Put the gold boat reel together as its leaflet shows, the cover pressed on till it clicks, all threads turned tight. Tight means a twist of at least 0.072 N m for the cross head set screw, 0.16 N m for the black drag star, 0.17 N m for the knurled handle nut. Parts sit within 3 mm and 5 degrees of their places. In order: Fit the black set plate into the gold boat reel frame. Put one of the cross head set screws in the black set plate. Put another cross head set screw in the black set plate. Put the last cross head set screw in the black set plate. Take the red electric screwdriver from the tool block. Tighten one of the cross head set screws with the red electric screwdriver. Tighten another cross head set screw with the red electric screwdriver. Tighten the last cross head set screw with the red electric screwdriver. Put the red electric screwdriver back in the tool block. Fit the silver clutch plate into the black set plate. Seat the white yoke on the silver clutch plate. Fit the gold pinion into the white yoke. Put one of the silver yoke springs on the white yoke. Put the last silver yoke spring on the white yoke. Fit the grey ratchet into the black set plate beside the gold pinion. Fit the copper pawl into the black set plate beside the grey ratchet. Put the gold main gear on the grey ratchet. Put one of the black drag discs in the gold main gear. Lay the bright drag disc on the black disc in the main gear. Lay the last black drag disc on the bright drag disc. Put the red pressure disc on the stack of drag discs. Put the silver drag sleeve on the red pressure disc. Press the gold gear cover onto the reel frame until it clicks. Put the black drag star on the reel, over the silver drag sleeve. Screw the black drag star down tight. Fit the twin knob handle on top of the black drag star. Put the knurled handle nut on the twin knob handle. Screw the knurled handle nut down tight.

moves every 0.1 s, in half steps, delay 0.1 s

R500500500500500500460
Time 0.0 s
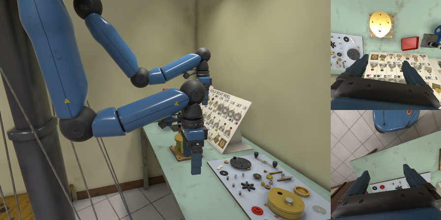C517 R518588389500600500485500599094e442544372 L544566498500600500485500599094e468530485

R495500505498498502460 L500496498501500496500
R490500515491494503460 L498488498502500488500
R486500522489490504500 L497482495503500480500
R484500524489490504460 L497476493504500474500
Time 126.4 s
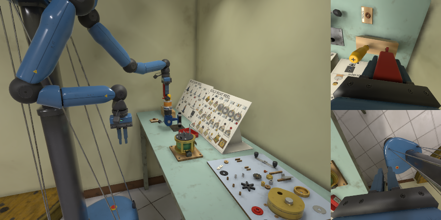C517 R448601455500600500403500476014e380529416 L496585639500600500475500597046e437523585

L498506499
L499508497
L501508498
L500508500
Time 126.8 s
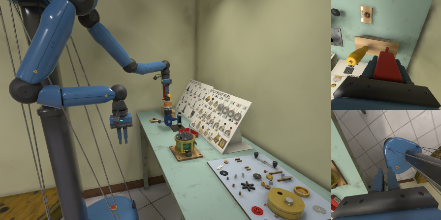C517 R448601455500600500403500476014e380529416 L496587639500600500475500597046e437523585

L500508500
L498508499
L500506500
L501506498
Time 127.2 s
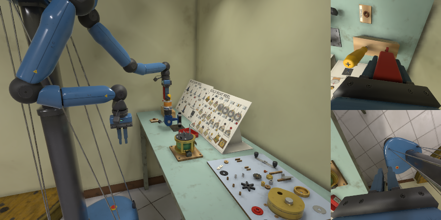C517 R448601455500600500403500476014e380529416 L496590639500600500475500597046e437523585

L501508498
L498508499
L498508499
L500508500
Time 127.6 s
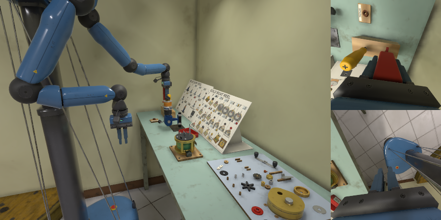C517 R448601455500600500403500476014e380529416 L496592639500600500475500597046e438522585

L501508498
L501506498
hold
L498500499
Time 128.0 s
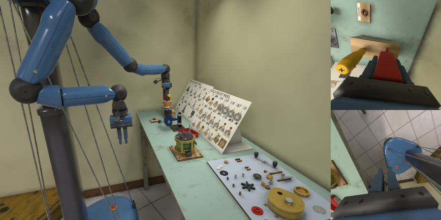C517 R448601455500600500403500476014e380529416 L496594639500600500475500597046e438522586

hold
hold
R520494500500510500510 L500502500499500502518
R540486499500520500500 L500498500
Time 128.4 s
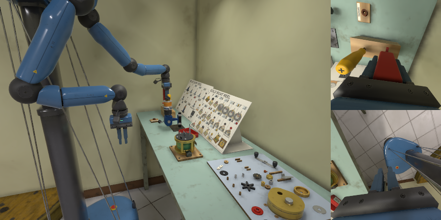C517 R448601455500600500403500476014e380529416 L496594639500600500475500597046e438522586

R558482499500528500500 L498480499
R573478499500534500500 L500458500
R585474498500542500500 L500440500
R592472497500546500500 L501428498
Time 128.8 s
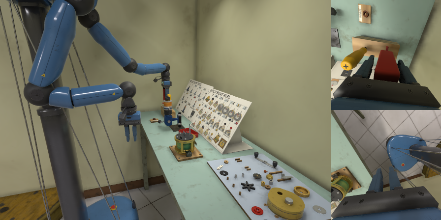C517 R460597455500600501400500496024e385535427 L496590639500600500475500597064e438522585

R597470497500546500500 L501430498
R598470497499546502500 L498440499
R598470499499546502500 L491454500
R596470498498548499500 L483468499500500500500
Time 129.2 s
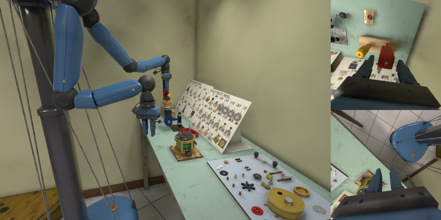C517 R482591455500600501405500532024e404542437 L496575639500600500475500597064e437523585

R596470498498548499500 L468484498
R596470498500546500500 L452496499
R594470498500546500500 L433504497503500499500
R594470498500546500500 L418510495506500496500
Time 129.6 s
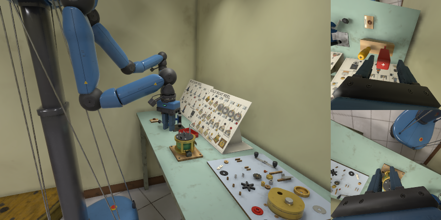C517 R503584454500600500423500564024e427544442 L489571639500600500475500597064e433526583

R596470498501546498500 L409516492509500495500
R596468498499548497500 L402518492509500495500
R594466498498548499500 L406520493509500495500
R593464499500546500500 L414520495508500497500
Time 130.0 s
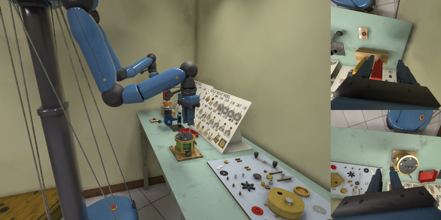C517 R525578454500600500452500588024e449541444 L469574637504600506475495597064e418536574

R593460499500546500500 L427516495505500498500
R589456500501546498500 L442512497505500498500
R580456498501542498500 L457510498505500498500
R572456498500538500500 L468508498
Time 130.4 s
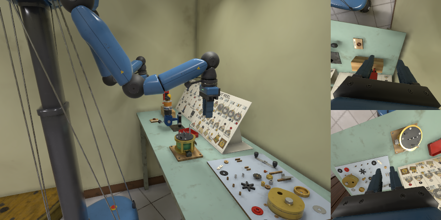C517 R548568454500600500490500600024e474530446 L451577636507599512474490596064e406542564

R560462499500534500500 L483504499
R548470501499528497500 L496500500
R537478502499520497500 L500500500500500500500
R526482501501514498500
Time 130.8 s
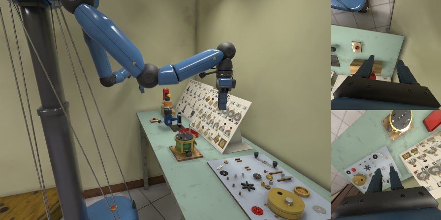C517 R559561453500600500513500599024e483523447 L448578636507599513474490596064e405542563

R513490500
hold
R500498500500500500500
hold
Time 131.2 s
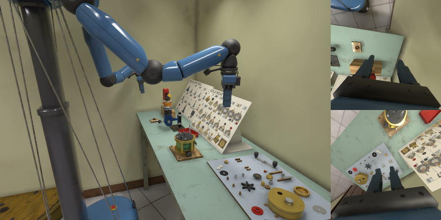C517 R563558454500600500519500598024e486520447 L448578636507599513474490596064e405542563

hold
B500496502
B500490505
B501482509
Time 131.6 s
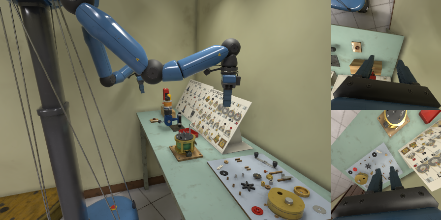C517 R563558454500600500519500598024e486520446 L448579636507599513474490596064e405542562

B501474513
B501467516
B502462519
B503456522
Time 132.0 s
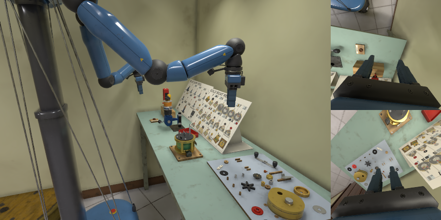C517 R569558449500600500514500599024e494520437 L445579626507599513470490595064e406542548

B502451524
B502447526
B503444528
B504441530
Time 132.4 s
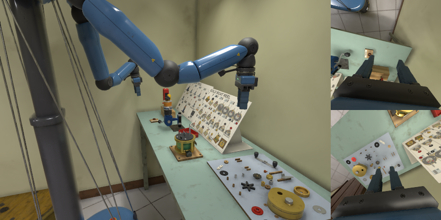C517 R579558442500600500507500600024e505520424 L442579609506599513463490592064e409542527

B504439531
B503438531
B503438530
B504440530
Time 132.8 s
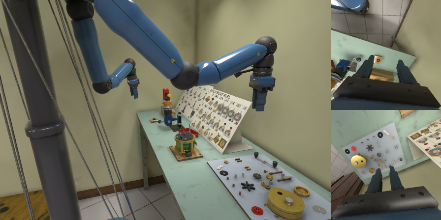C517 R591558435500600500498500600024e517520413 L440578590505599514455490589064e413542509

B504443529
B503445528
B502449526
R499500501 L499500501 B502453523
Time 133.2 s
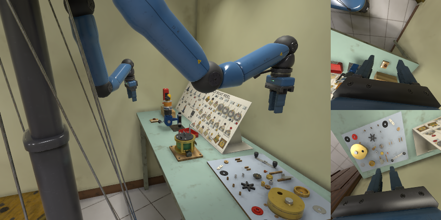C517 R604558429500600500489500599024e532520400 L440578570503599514447490584064e420542487

B502459520
B502465518
B501471515
B501478511
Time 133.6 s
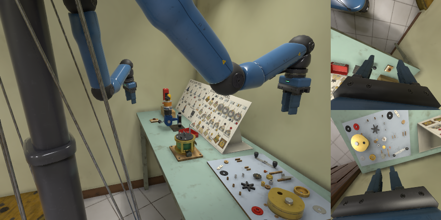C517 R614559425500600501483499598024e544520392 L441578555502599515442489581064e426542471

B500485507
B500493503
hold
hold
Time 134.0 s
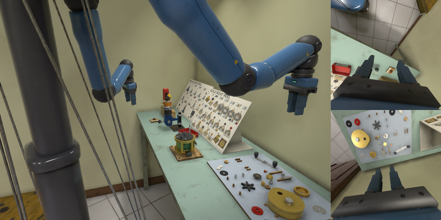C517 R618559424500600500480499598024e548520389 L442578549502599515440489579064e429542465

hold
hold
hold
hold
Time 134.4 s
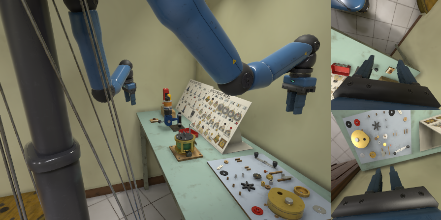C517 R617558425500600500480500598024e548520389 L441578550502599514440490579064e429542465

R500502497 L501502499
R499510501e500512500 L499512501e500512500
R499522501e500524500 L497524500e500526500
R499532501e500536500 L499534501e500536500
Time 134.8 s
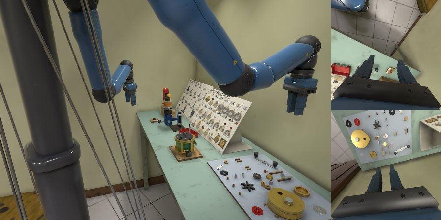C517 R617560424500600500480500598024e548521389 L442579550502599515440489579064e429543465

R500542500e500540500 L500542500e500540500
R500552500e499542499 L501550499e500542497
R501550499e499542499 L501548499e500540497
R500542500e500540500 L500540500e500540500
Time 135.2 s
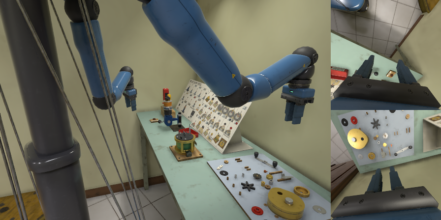C517 R617569425500600500480500598024e548530389 L441589550502599514440490579064e429552465

R500538500e500540500 L499538499e500540500
R500538500e500540500 L497540500e500540500
R500536500e500540500 L500538500e500540500
R500536500e500540500 L500536500e501540501
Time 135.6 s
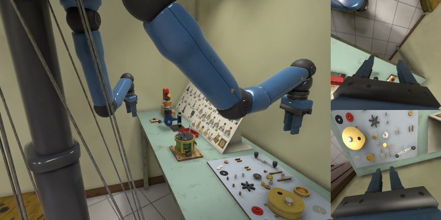C517 R617579425500600500480500598024e548539389 L441599550502599514440490579064e429561465

R500538500e500540500 L500538500e500540500
R500540500e500540500 L500540500e500540500
R499540499e500540500 L500540500e500540500
R499540499e500540500 L500540500e500540500
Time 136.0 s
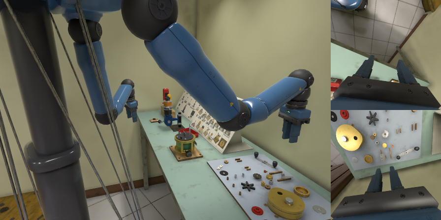C517 R617589425500600500480500598024e548550389 L441609550502599514440490579064e429572465

R500538500e500540500 L500538500e500540500
R500538500e500540500 L500538500e500540500
R500540500e500540500 L500538500e500540500
R500538500e500540500 L500538500e500540500
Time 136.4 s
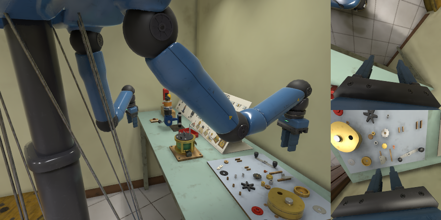C517 R617597425500600500480500598024e548557389 L442616550502599514440490579064e429579465

R500530500e501538501 L499532499e501540501
R500520500e501532501 L499520499e500534503
L500508500
hold
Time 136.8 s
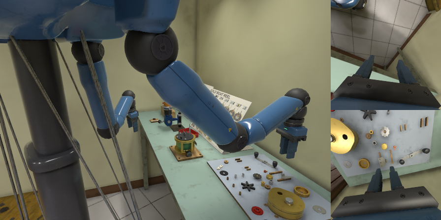C517 R617604425500600500480500598024e548565389 L441623550502599514440490579064e429587465

R499500499
hold
hold
hold
